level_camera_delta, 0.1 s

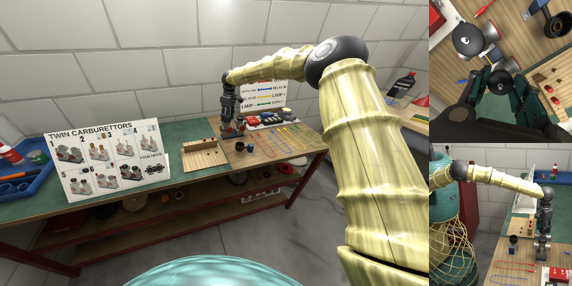R 81 447 797, 0 100 1, -58 1 -82, 48. Camera 590, 0 63 78, 100 0 0

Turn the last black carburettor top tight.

R498499500500499500512
